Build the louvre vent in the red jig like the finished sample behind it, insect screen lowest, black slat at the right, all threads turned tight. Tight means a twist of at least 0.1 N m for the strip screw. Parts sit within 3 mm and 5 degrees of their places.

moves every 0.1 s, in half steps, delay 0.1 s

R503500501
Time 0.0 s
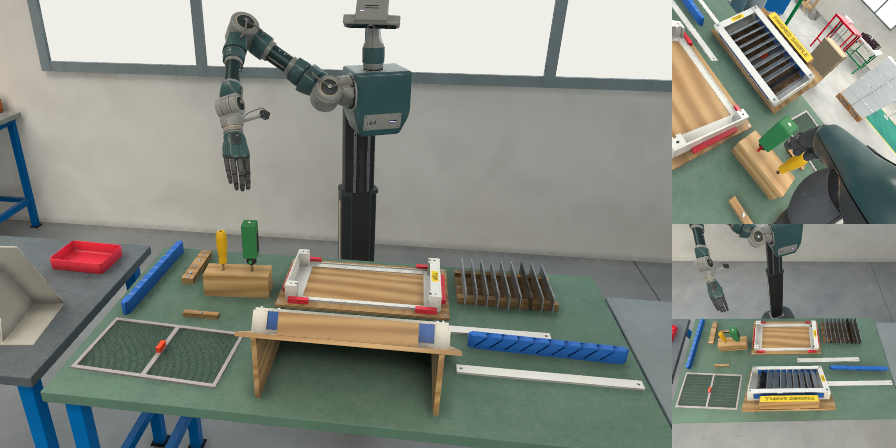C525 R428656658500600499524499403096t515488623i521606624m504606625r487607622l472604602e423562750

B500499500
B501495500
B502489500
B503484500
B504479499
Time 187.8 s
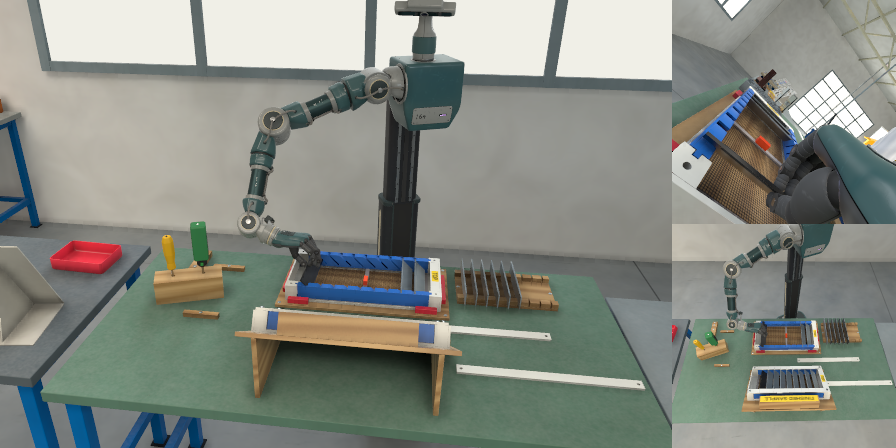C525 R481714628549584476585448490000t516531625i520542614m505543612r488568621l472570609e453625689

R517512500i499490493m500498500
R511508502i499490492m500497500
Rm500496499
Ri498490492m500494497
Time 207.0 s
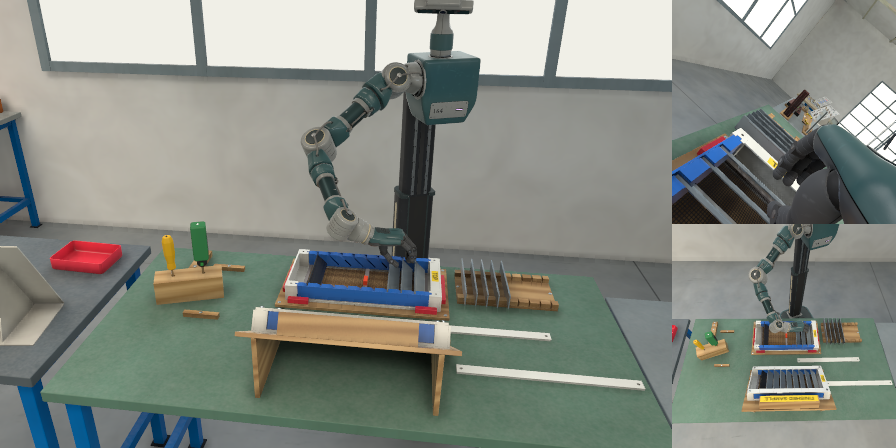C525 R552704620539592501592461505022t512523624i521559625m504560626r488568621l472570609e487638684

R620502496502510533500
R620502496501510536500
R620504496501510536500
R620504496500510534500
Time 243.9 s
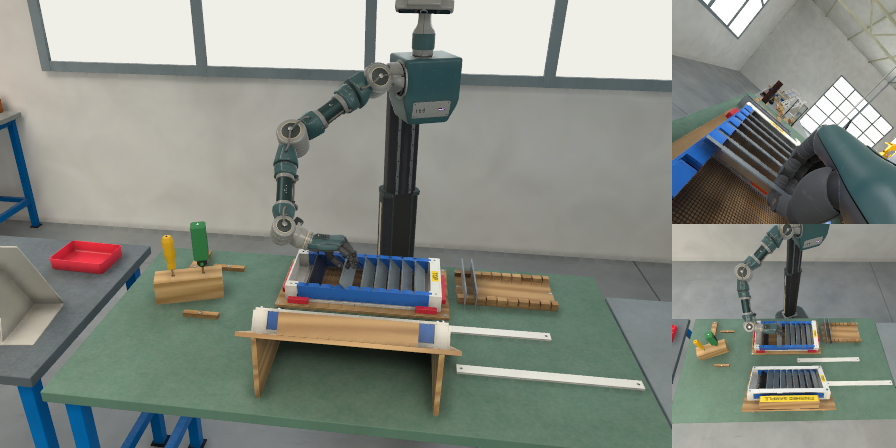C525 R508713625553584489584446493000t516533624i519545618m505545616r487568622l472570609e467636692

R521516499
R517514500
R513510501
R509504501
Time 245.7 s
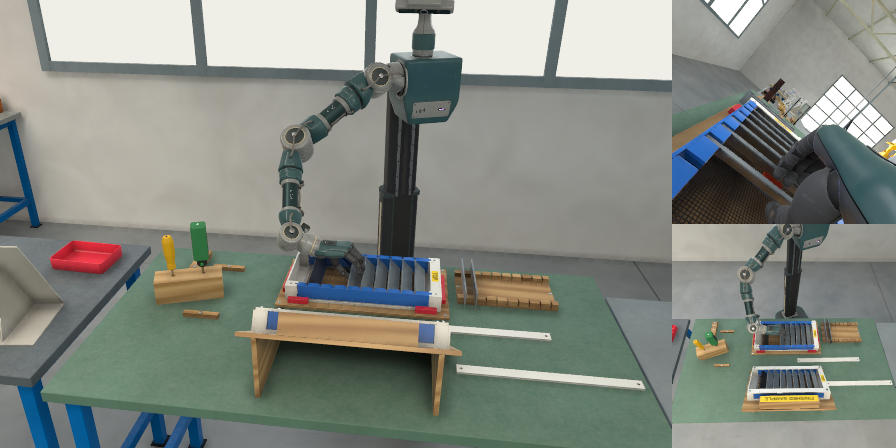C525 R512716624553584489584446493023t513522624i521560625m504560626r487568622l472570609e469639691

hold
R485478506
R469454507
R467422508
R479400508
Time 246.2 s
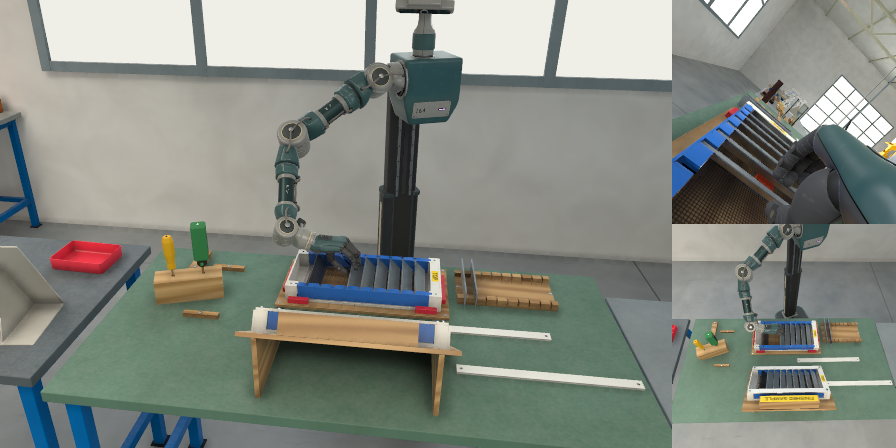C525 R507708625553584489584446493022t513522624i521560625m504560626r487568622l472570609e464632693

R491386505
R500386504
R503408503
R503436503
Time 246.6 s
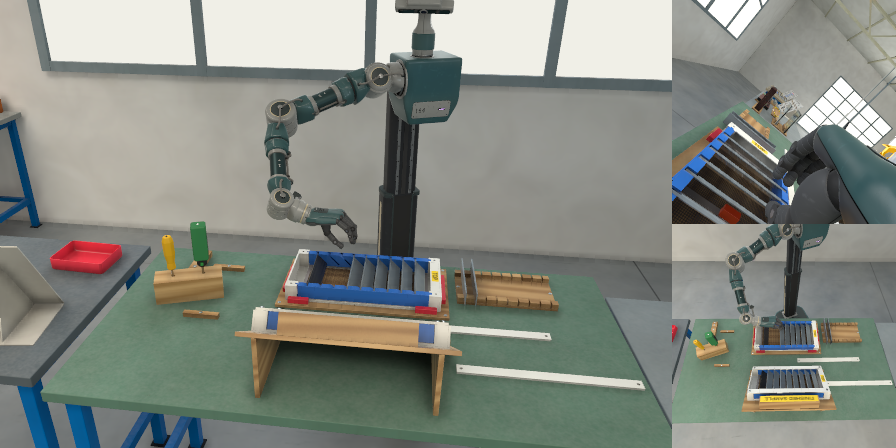C525 R506686625553584488584447493022t513522624i521560625m504560626r487568622l472570609e456617698

R501466502
R501486502
hold
hold
B499498500
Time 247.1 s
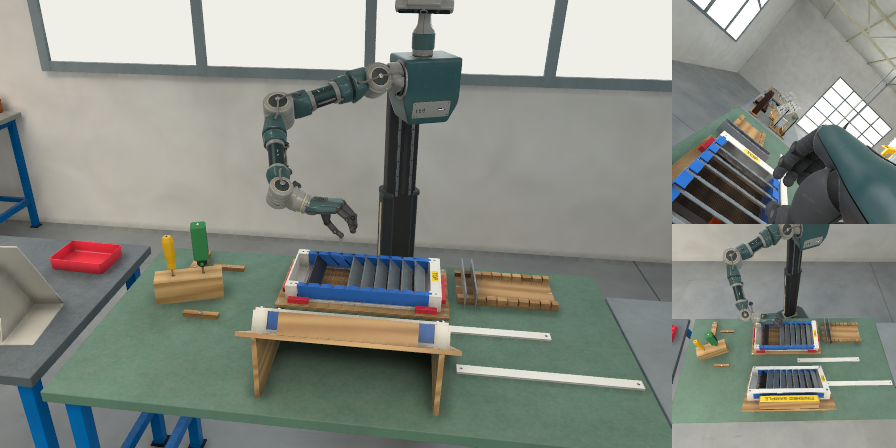C525 R506682625553584489584446493022t513522624i521560625m504560626r487568622l472570609e455615699

B496491500
B492481500
B488471500
B485464500
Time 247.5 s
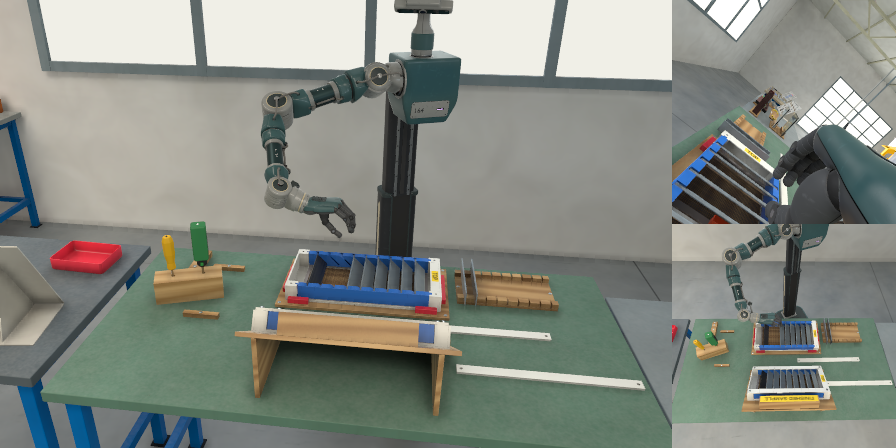C525 R501682626553584489584446493022t513522624i521560625m504560626r487568622l472570609e448615700

B483461500
B483461500
B485464500
B488470501
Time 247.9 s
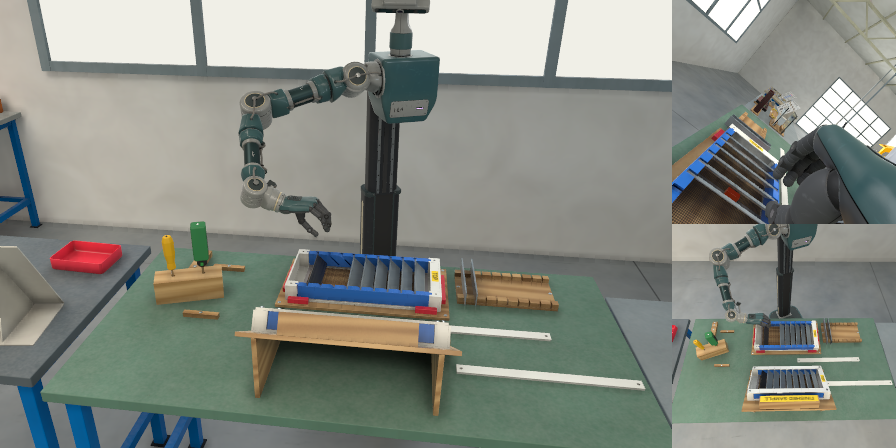C525 R483682629553584489584446493022t513522624i521560625m504560626r487568622l472570609e431615703

B491479501
B495489500
hold
hold
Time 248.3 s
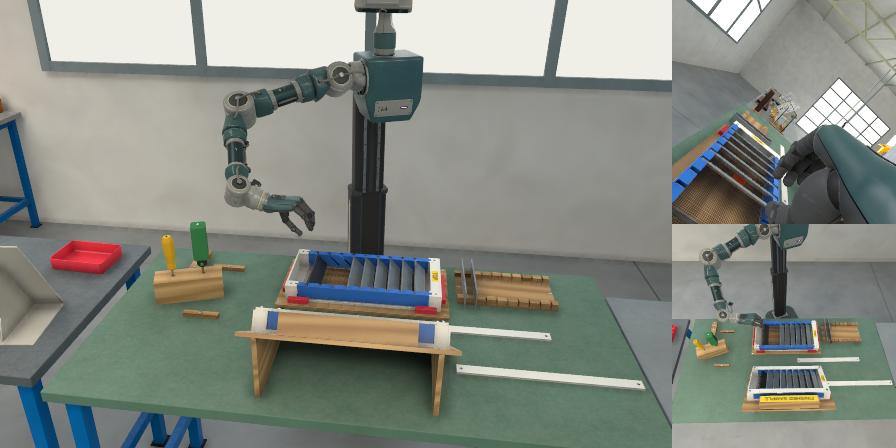C525 R475682630553584489584446493022t513522624i521560625m504560626r487568622l472570609e425615704

hold
hold
hold
hold
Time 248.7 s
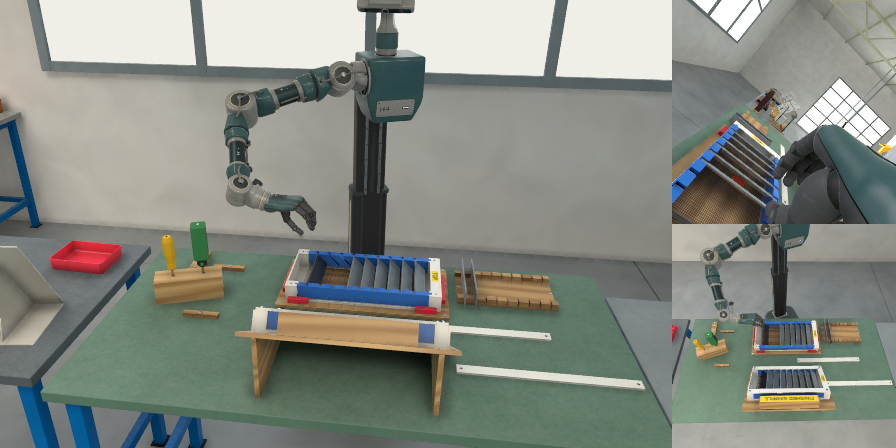C525 R476682629553584489584446493022t513522624i521560625m504560626r487568622l472570609e425615703

hold
hold
hold
R501504504
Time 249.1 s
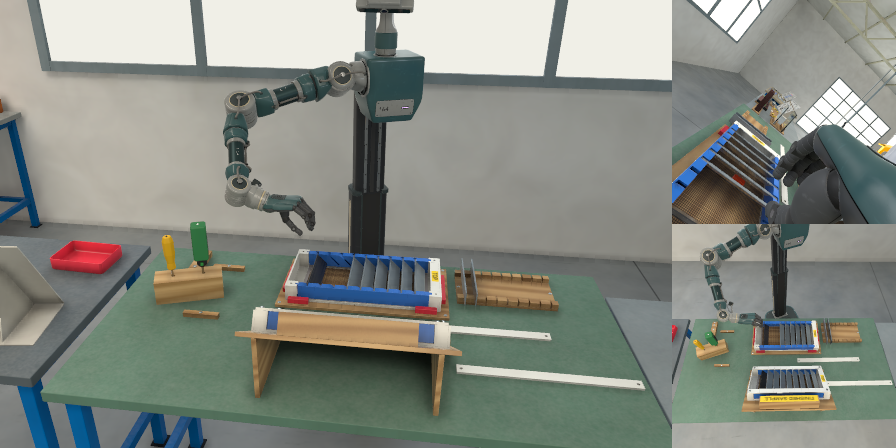C525 R476682630553584489584446493022t513522624i521560625m504560626r487568622l472570609e425615703

R501516504e501522497
R501534504e501540497
R503548501e501552497
R501554502e503556497
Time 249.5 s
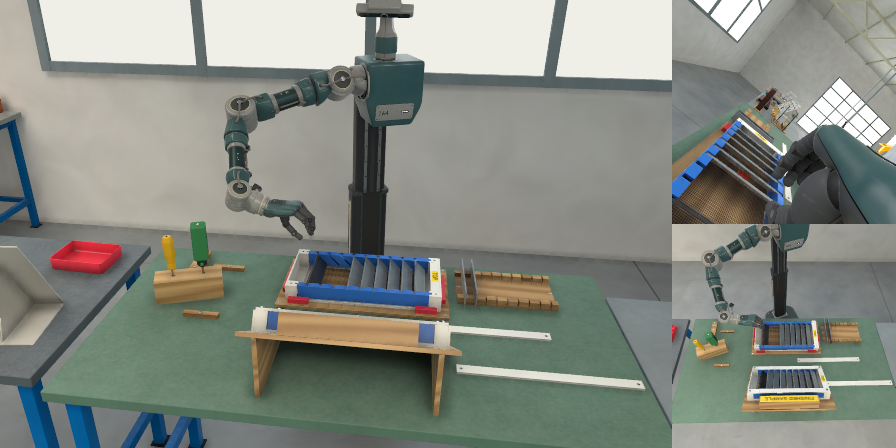C525 R476689630553584489584446493022t513522624i521560625m504560626r487568622l472570609e425621703

R503554503e503558497
R501548504e502554499
R503542503e502550499
R501534504e500542500
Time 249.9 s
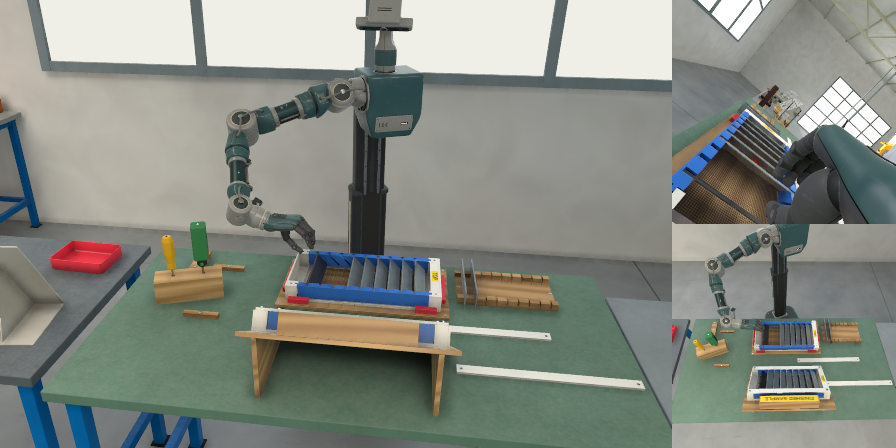C525 R476699630553584489584446493022t513522624i521560625m504560626r487568622l472570609e425632703

R501522504e500530500
hold
hold
hold
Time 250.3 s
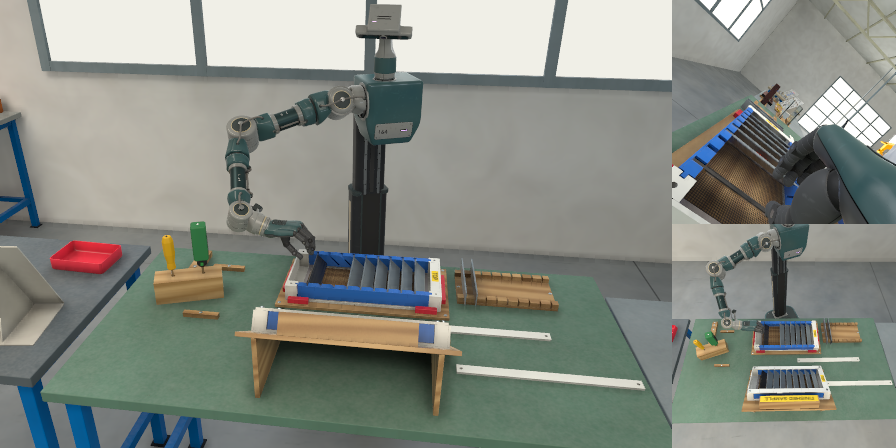C525 R476702630553584489584446493022t513522624i521560625m504560626r487568622l472570609e425635704

hold
R507500502
R530498500500500506500
R557496498502500512500
R586492496503502518500
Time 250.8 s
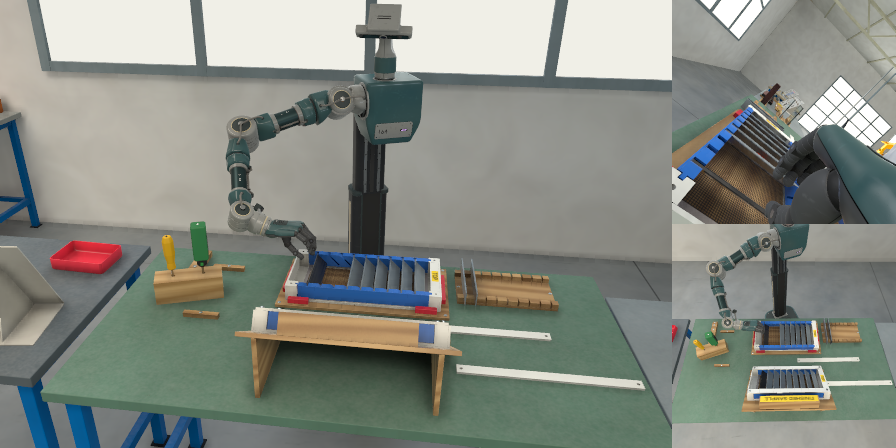C525 R479702629551585489585448493022t513522624i521560625m504560626r487568622l472570609e425635703

R605492495503502520500
R615492493504502522500
R615494493504502522500
R615494493502502523500
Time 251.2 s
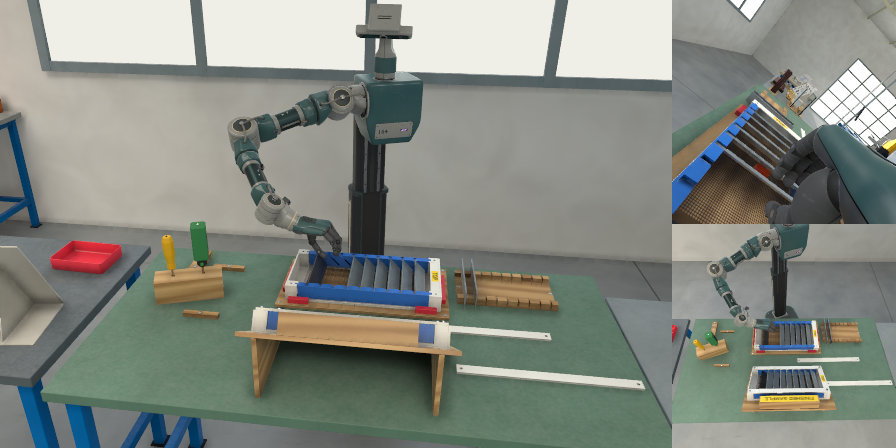C525 R500702628538592492592462490022t513522624i521560625m504560626r487568622l472570609e428637698

R615492493502502523500
R615492493505502524500
R615494493505502524500
R614496491505502524500
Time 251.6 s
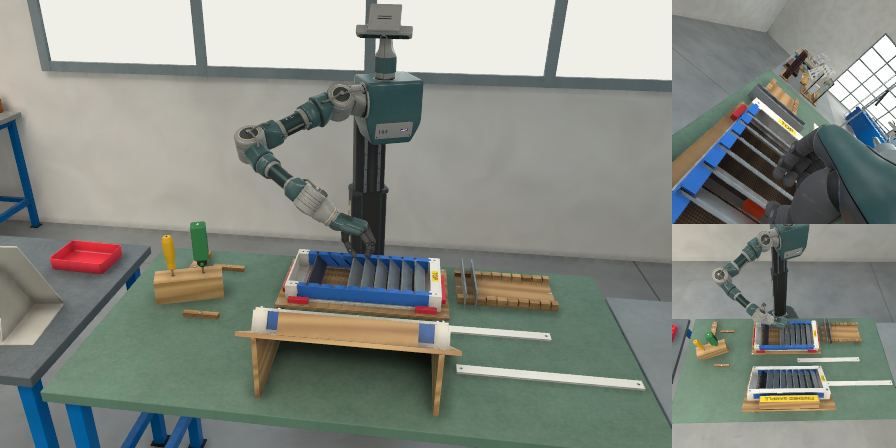C525 R522701626522597494597478488022t513522624i521560625m504560626r487568622l472570609e437641685

R615494493502502523500
R613494494502502523500
R613494494504502522500
R614496491505502524500
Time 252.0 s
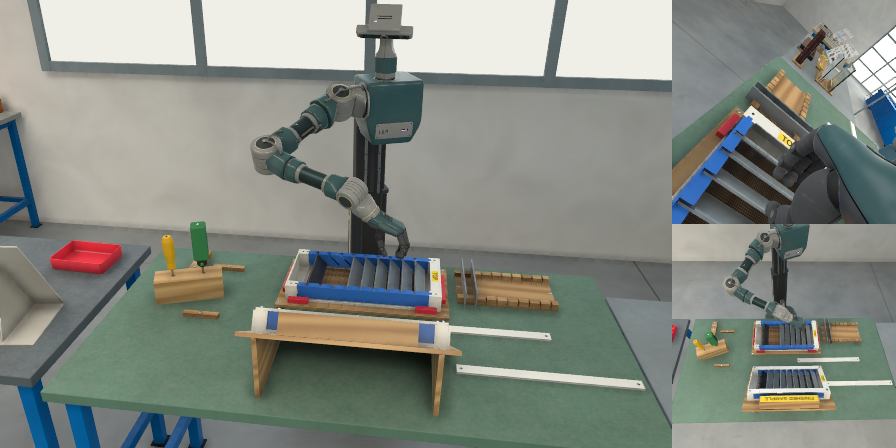C525 R545700624506600497599494487022t513522624i521560625m504560626r487568622l472570609e454643670

R614496491505502524500e614496429
R615496493502502523500e621486435
R615494493502502523500e628488448
R615494493502502523500e638490459
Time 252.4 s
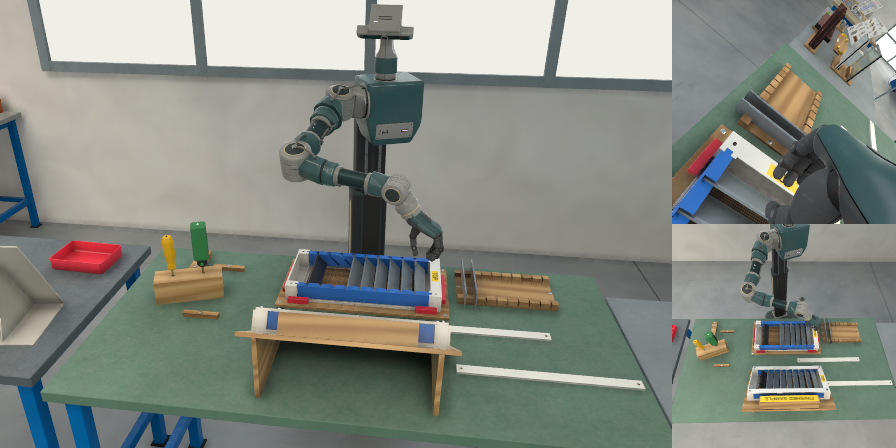C525 R568700622489599501598511486022t513522624i521560625m504560626r487568622l472570609e479641656

R613496494504502522500e644486469
R612496492502502523500
R606496492501500521500
R587496497502500516500
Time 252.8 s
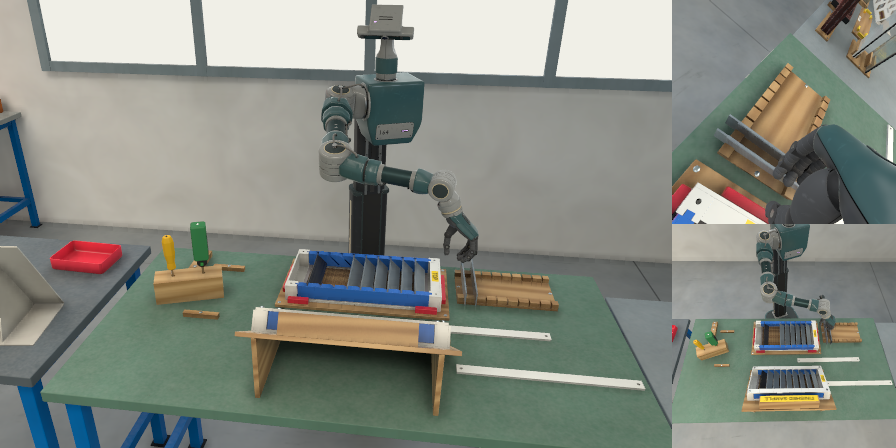C525 R591699620473596504595527485022t513522624i521560625m504560626r487568622l472570609e509638653

R559498499502500512500
R530498500
hold
hold
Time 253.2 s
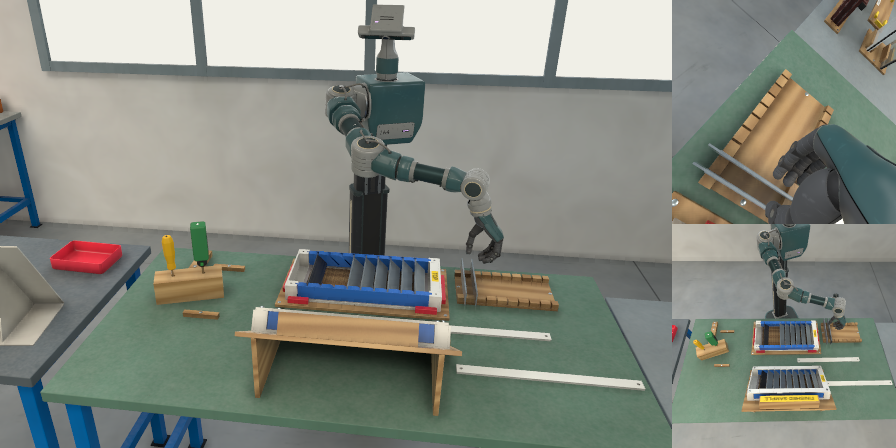C525 R601699620466594506593534486022t513522624i521560625m504560626r487568622l472570609e522636654

hold
hold
hold
R501500502
hold
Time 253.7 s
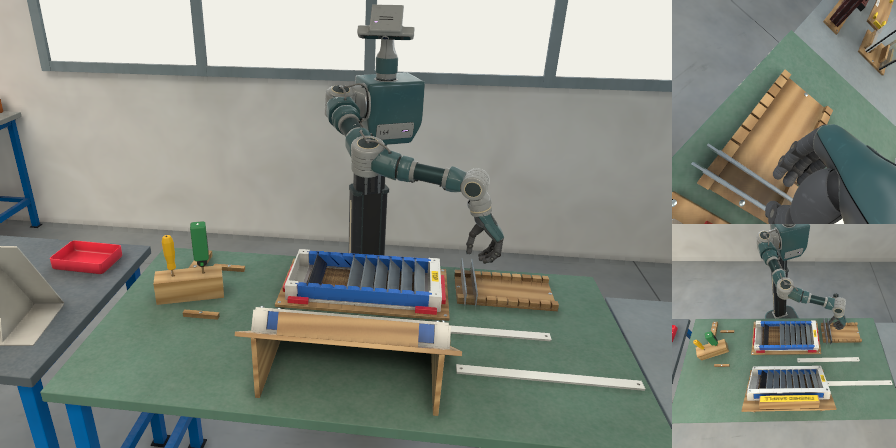C525 R601699619467594505593534486022t513522624i521560625m504560626r487568622l472570609e521636654

R501500502
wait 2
R505518502
R509540501
R513560501
R513568501498502501500
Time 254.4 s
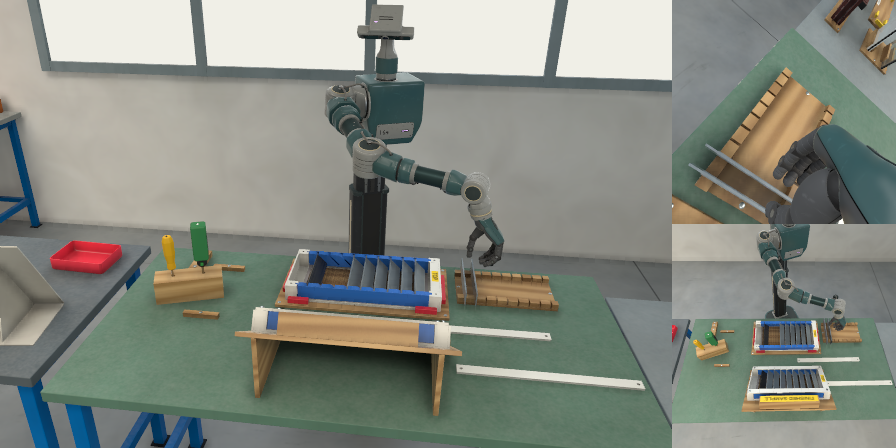C525 R602704619467594506593534486022t513522624i521560625m504560626r487568622l472570609e524640656

R510562503
R505552502
R503538501
R501530504
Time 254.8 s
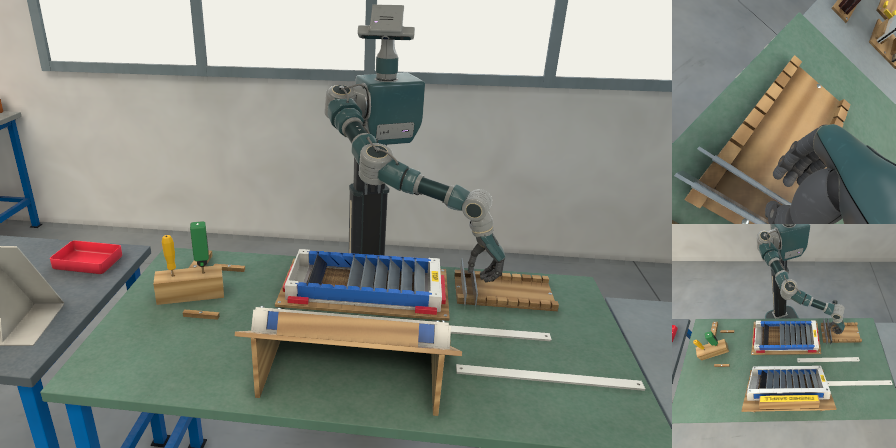C525 R604717619466594505593534485022t513522624i521560625m504560626r487568622l472570609e529645659

R499516503
hold
hold
hold
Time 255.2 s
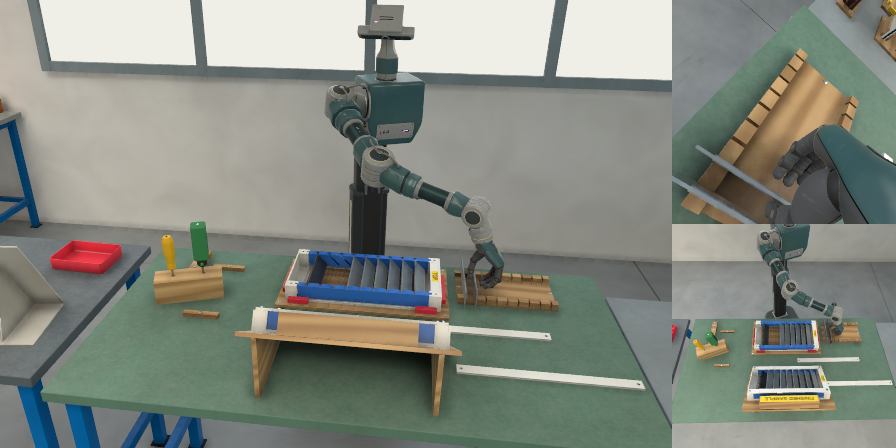C525 R604720619466594505593534485022t513522624i521560625m504560626r487568622l472570609e529646659

R501498504
hold
hold
R500496504
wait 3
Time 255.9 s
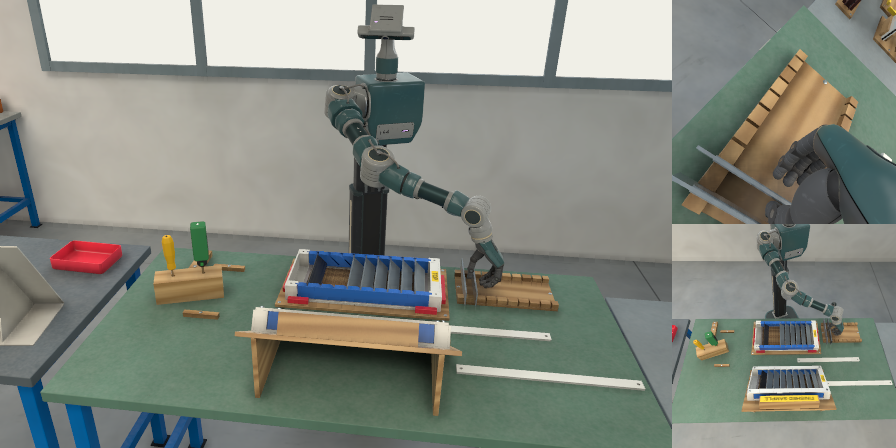C525 R603719619466594505593534485022t513522624i521560625m504560626r487568622l472570609e529646659

Rt501509500i500491498m500492498
Rt501512500i500487495m501487493
Rt501510500i499487494m501487493
Rt501506500i499492496m500492494
Rt501508499i499494496m500495495
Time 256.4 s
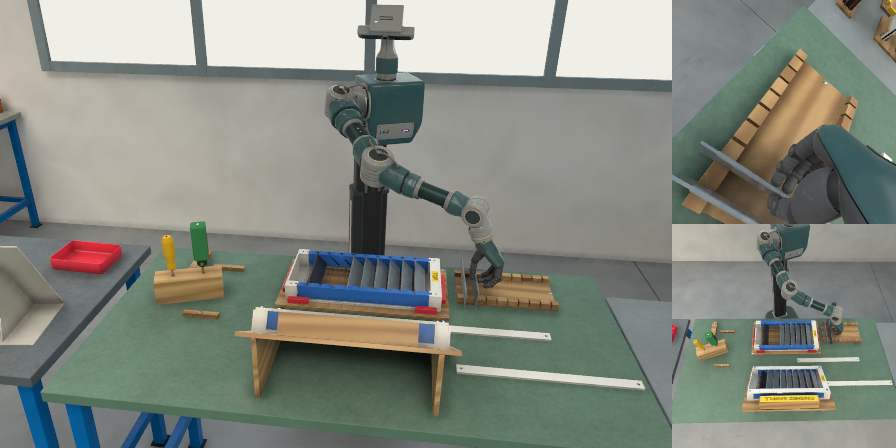C525 R603719619466594505593534485001t514531625i520546620m505547619r487568622l472570609e529646659

Rt502511498i500493495m500495495
Rt502514497m501494494
Rt502516496m501492493
Rt502518494m501491492
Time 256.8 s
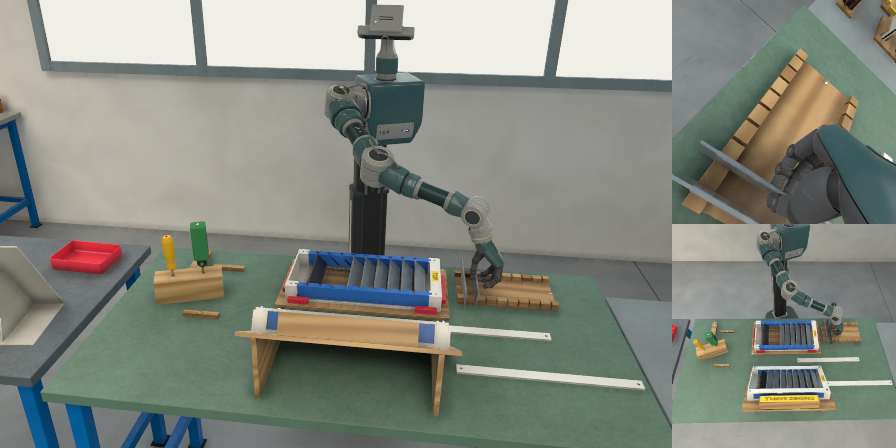C525 R603720619466594505593534485000t515531625i522544618m504545616r487568622l472570609e529646659

Rt502520493m501490491
Rt502521492m500490491
hold
R501496502
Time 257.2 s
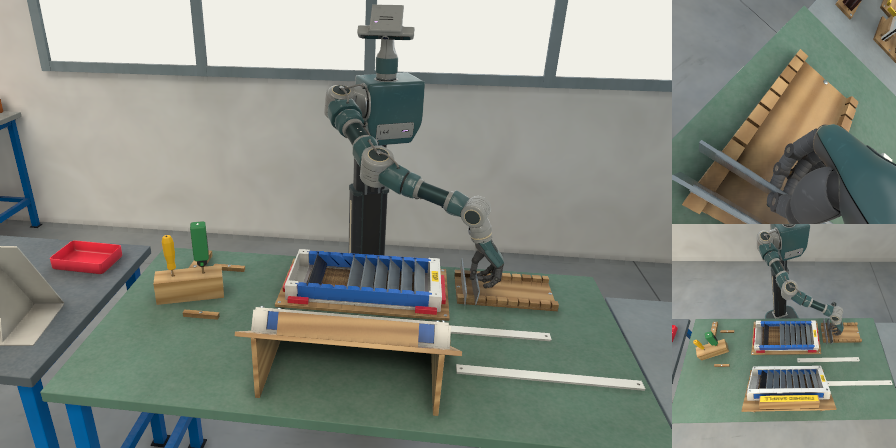C525 R603719619466594505593534485000t515532625i522544618m505544615r487568622l472570609e529646659

R501474502
R499448503
R486420503499500498500
R466412506499498496500
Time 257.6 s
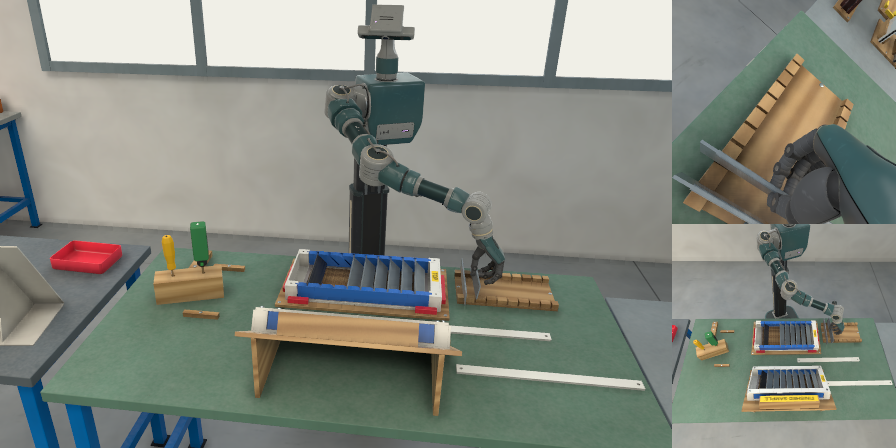C525 R603713619466594505593534485000t515532625i522544618m505544615r487568622l472570609e525642657

R433432508496498489500
R402466511495498481500
R382488514495496474500
R380494515494496472500
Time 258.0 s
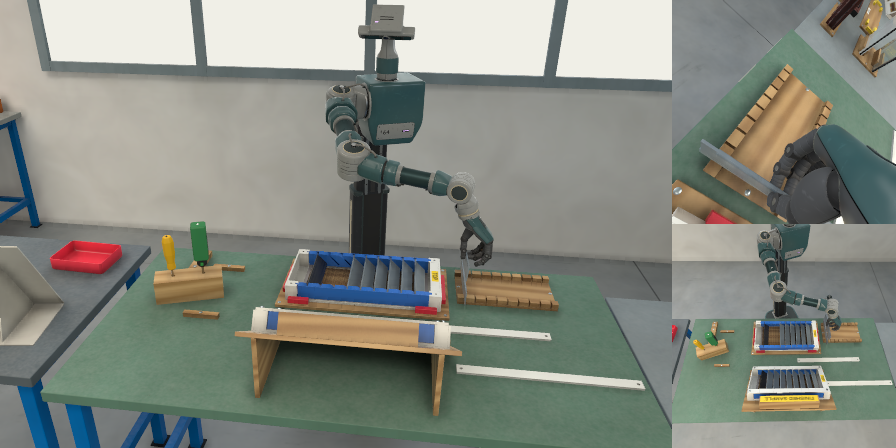C525 R589701620476597501596524485000t515532625i522544618m505544615r487568622l472570609e497640653

R382498514493496475500
R383498514493496475500
R385500513493496475500e364506558
R383498514493496475500e373498565
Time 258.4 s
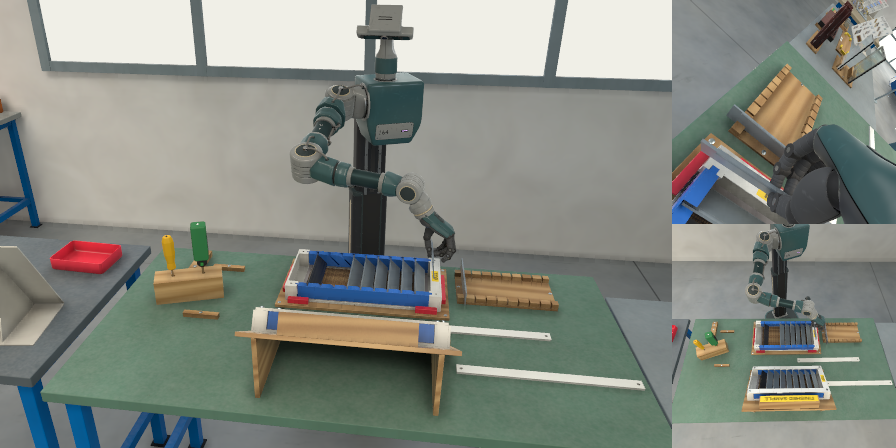C525 R565701622495600494599504488000t515532625i522544618m505544615r487568622l472570609e466643662

R385498513493496475500
R385498513493496475500
R385500511493496475500
R385500511493496475500
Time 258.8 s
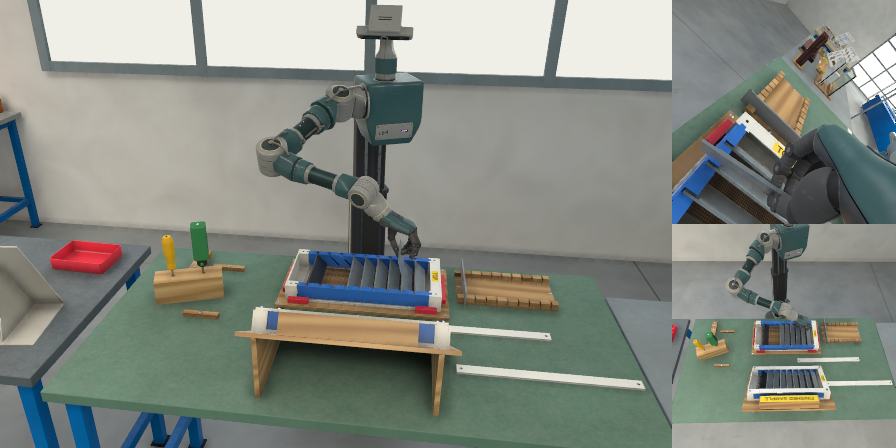C525 R541700624513598489599486491000t515532625i522544618m505544615r487568622l472570609e444642678

R385502511493496475500
R385502511493496475500
R386504510493496475500
R386506510493496475500
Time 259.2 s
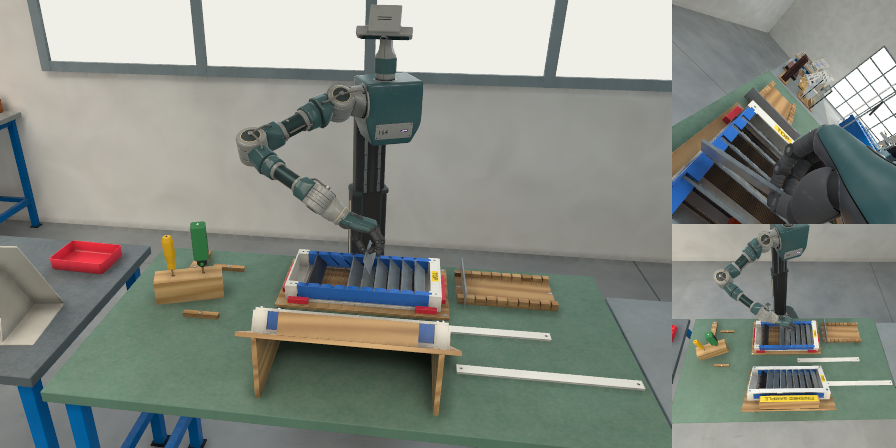C525 R518701626531594484594468494000t515532625i522544618m505544615r487568622l472570609e430639695

R388510510491496476500
R395510510491496476500
R417508507492496479500
R442506505494496485500
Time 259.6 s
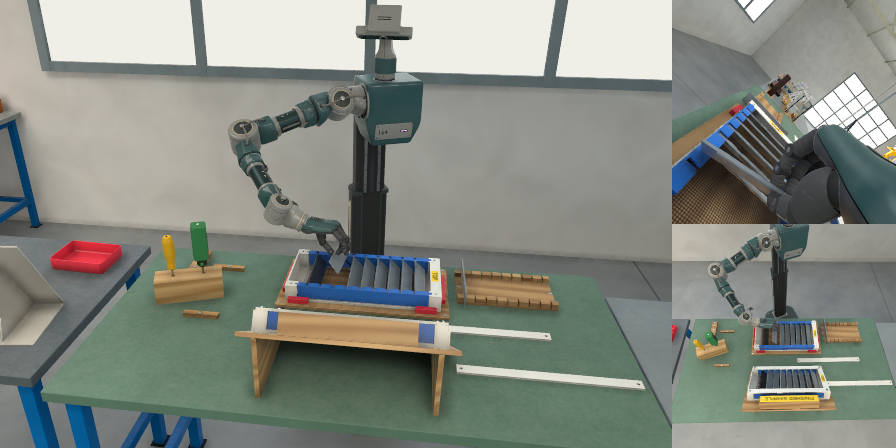C525 R495702627547586479588452499000t516532625i522544618m505544615r487568622l472570609e426637703

R472504504497498493500
hold
hold
hold
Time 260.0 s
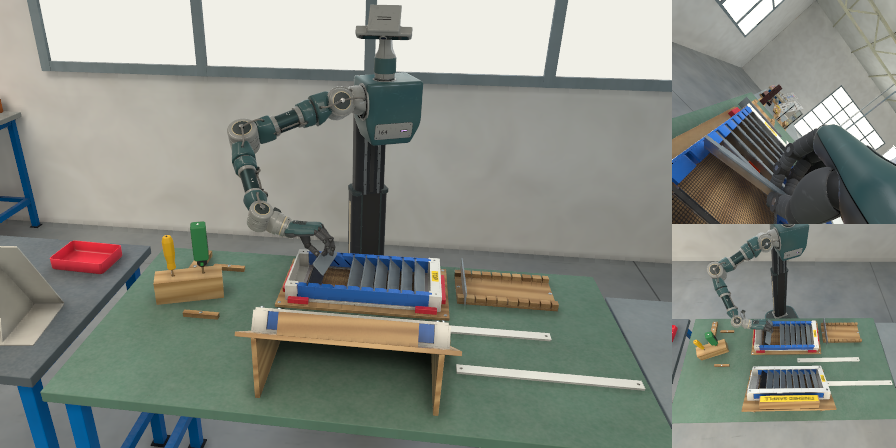C525 R490703627552583478585447501000t516532625i523544618m505544614r487568622l472570609e426637703

hold
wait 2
R503500501
hold
hold
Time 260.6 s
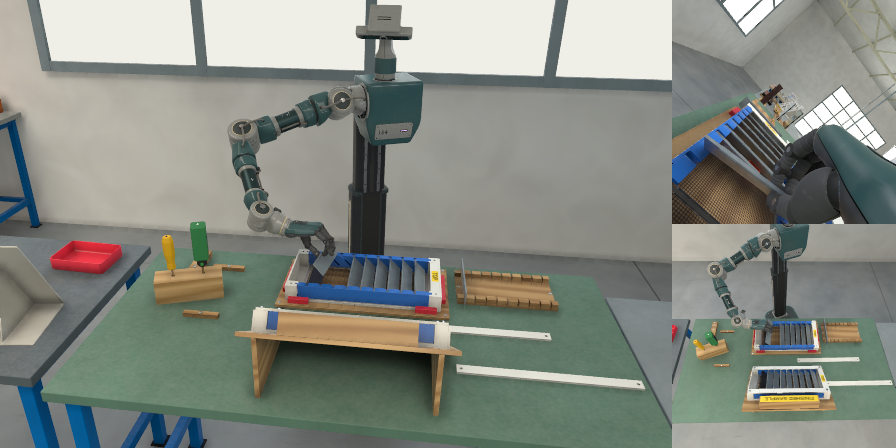C525 R490703627551583479585447501000t516532625i523544618m505544614r487568622l472570609e426638703

R501498504
R501498504500500500500
R504504500508498499500
R509508496516498496500
R512510493518498496500
R511508496516498498500
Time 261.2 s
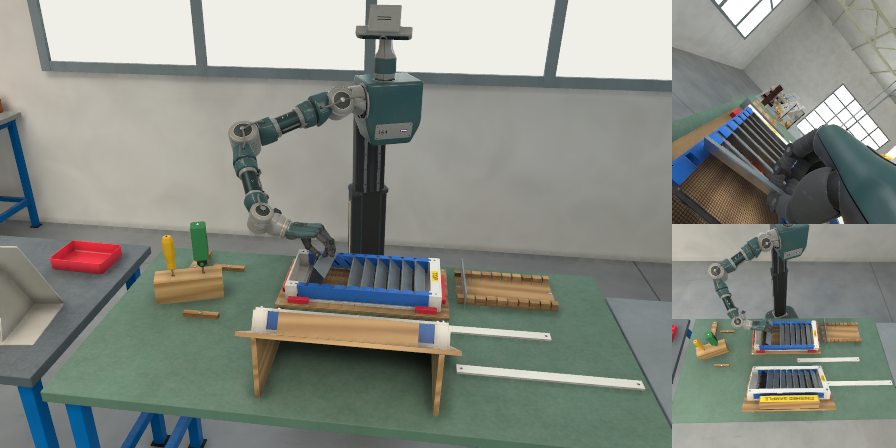C525 R491705627553583485584446498000t516532625i523544618m505544614r487568622l472570609e428641700

R510506498
R509506501
R508506504
R508506504
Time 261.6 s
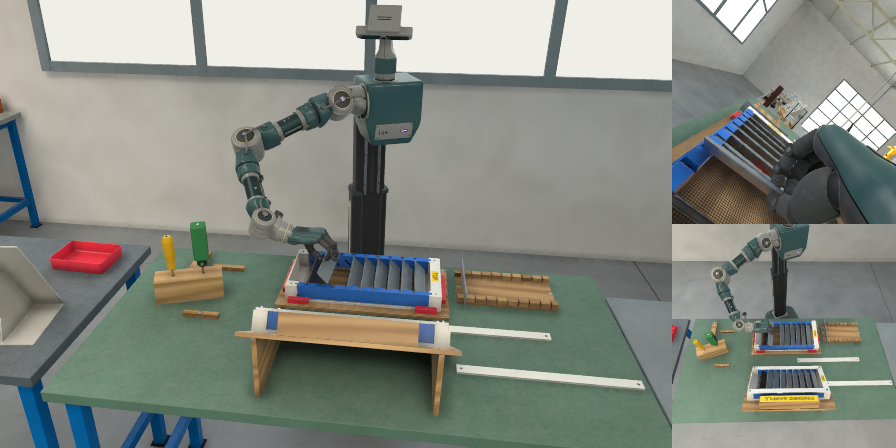C525 R493706626554584490584446495000t516532625i523544618m505544614r487568622l472570609e429643699

R508506505500498500500
R508506505502498499500
R508504504502496499500
R507504502504496499500
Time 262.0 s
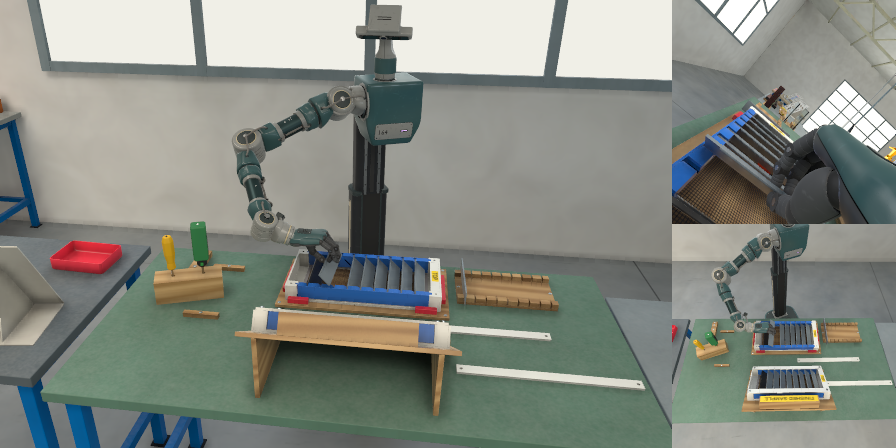C525 R494708626554584492584445495000t516532625i523544618m505544614r487568622l472570609e430645698

R508506499504494500500
R508508499504494500500
R512510498t498503500m500497497
R513512500502498499500t498506499m500495495
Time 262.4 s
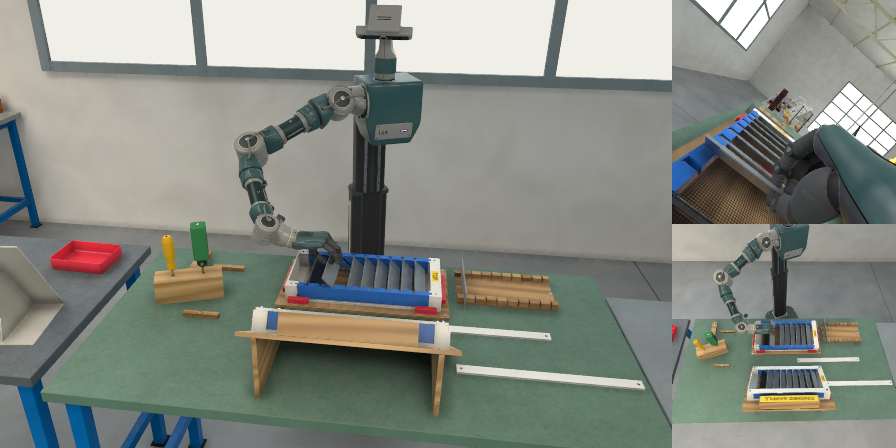C525 R496709626555584496584445497000t516531625i523544618m505544614r487568622l472570609e433647696

R511508500t498508499m501494494
Rt500514497m501494493
Rt501517495m501494493
Rt501520494m501493494
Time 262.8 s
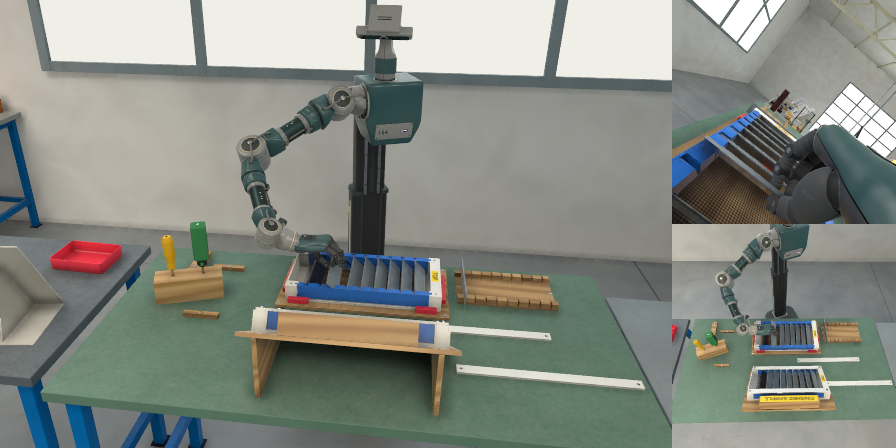C525 R497711626555583497583445497000t515530626i522543617m505542611r487568622l472570609e434648695

R501500502
R509508501
R517516500
R522520500t499505498m500499502
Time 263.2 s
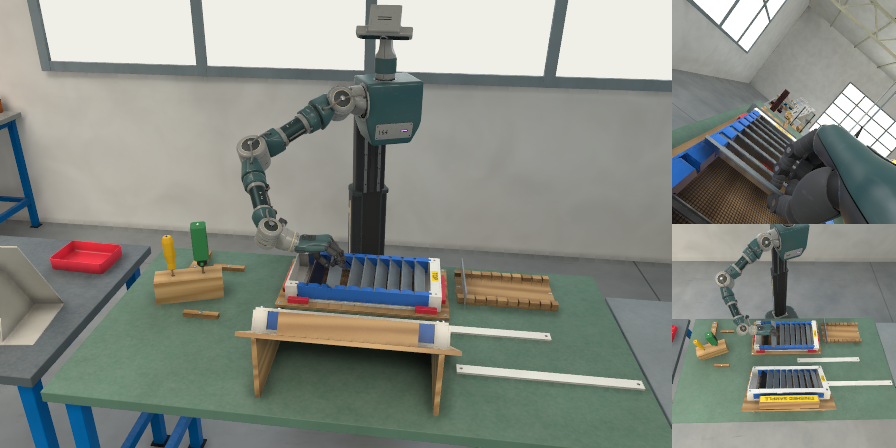C525 R498712626555583497583445497000t515530625i522544617m505542610r487568622l472570609e435650694

R520520501t499509497
R517518500t500512496m500498502
R513514501t501516495m500497501
Rt502520494m500496499
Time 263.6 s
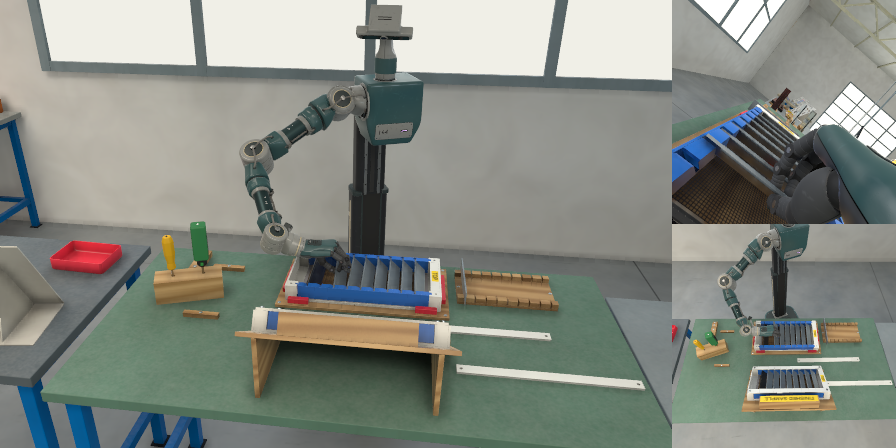C525 R502716625555583497583445497000t515530625i522544618m505543614r487568622l472570609e437652693

Rt502522494m500494496
hold
hold
Rt497493500i503508505m500508506
Rt497486499i502513506m500512508
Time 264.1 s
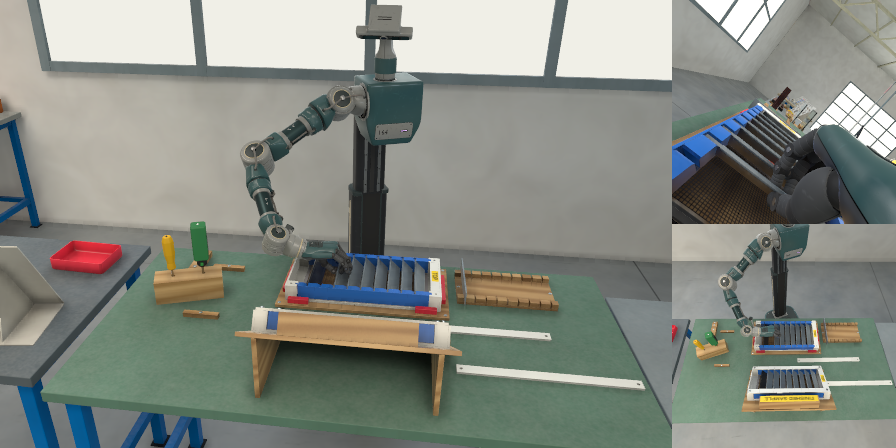C525 R502716625555583497583445497000t515532625i523545618m505544616r487568622l472570609e437653693

Ri502513505m500512507
Rt498488498i501513504m500513506
Rt500499499i498505502m499507503
Rt500503500i497501501m499503501
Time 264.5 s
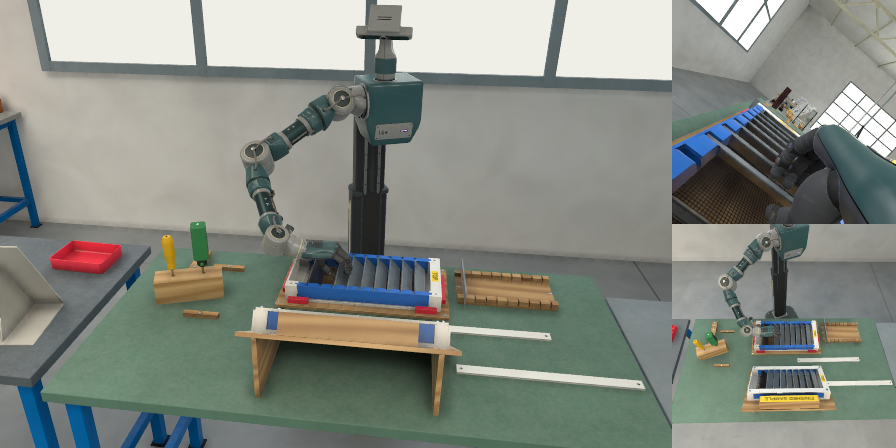C525 R502716625555583497583445497028t512517624i525561625m505560625r487568622l472570609e437653693

Rt500505501i497497500m499499500
hold
Rt500502500i499499500m500499500
hold
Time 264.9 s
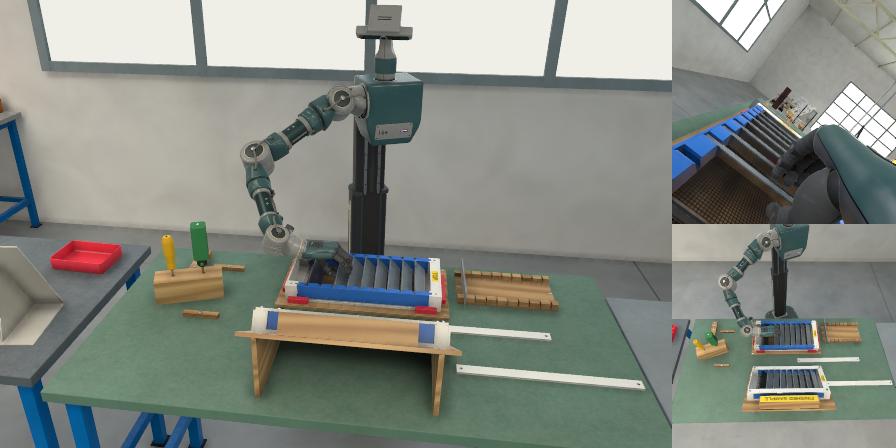C525 R502716625555583497583445497022t512522624i522559626m504560626r487568622l472570609e437653693

hold
R485482506
R475462507
R491442505500500506500
R527436505502502512500
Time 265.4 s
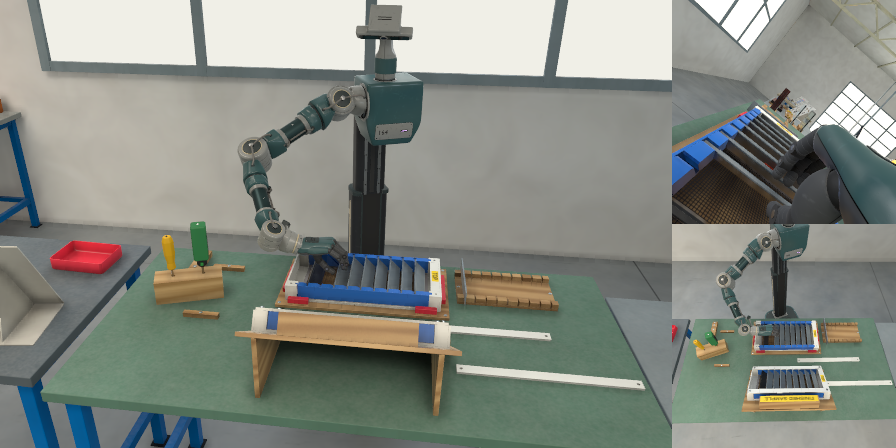C525 R499710626554584497584446497022t512523624i521559626m504560626r487568622l472570609e434648695

R570452499502502523500
R601476496502504529500
R617488493502504529500
R618492494502504529500
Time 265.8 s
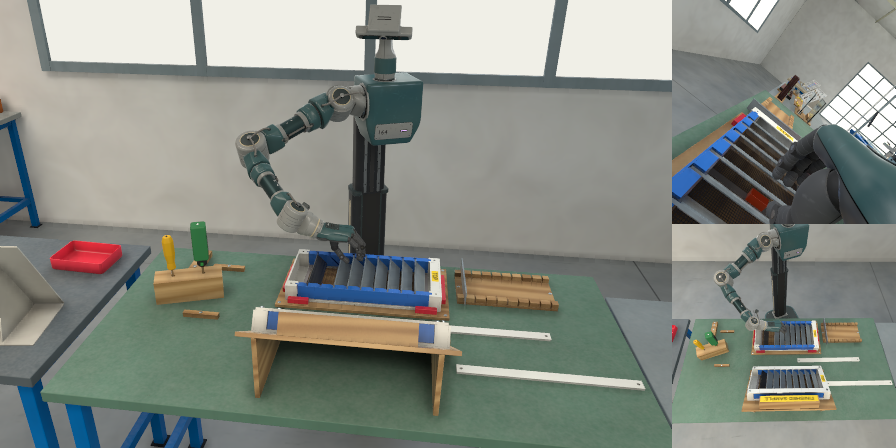C525 R517704624538593498592462494022t512523624i521559626m504560626r487568622l472570609e435644689

R616494495502504529500
R616498497502504529500
R618500496502504529500
R618502496502504529500
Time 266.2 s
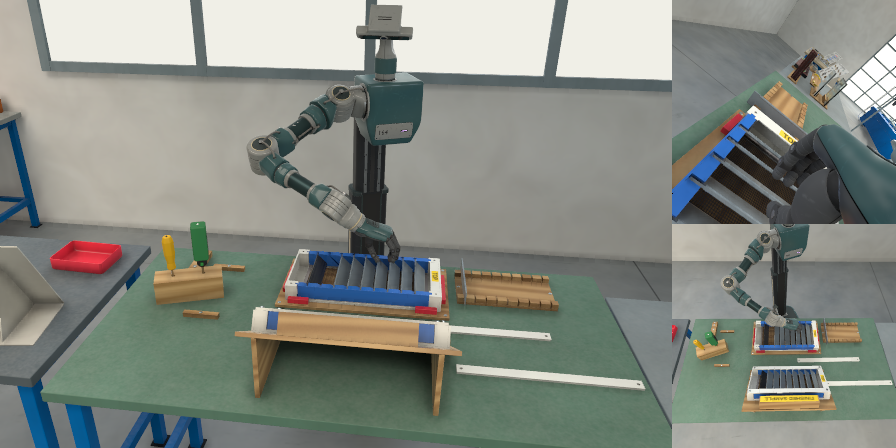C525 R540704623518598500598482491022t512523624i521559626m504560626r487568622l472570609e448644675

R618502494500504530500
R616502495501504532500
R616504497503504531500e622482431
R616506497502504529500
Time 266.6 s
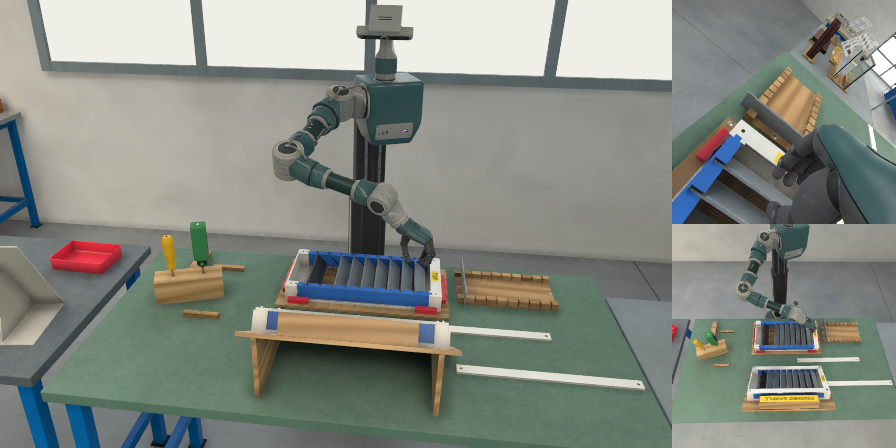C525 R563705622497600502599504489022t512523624i521559626m504560626r487568622l472570609e470641660

R616510497500504530500
R614512498501504532500
R612516497503504531500
R604522497502504527500
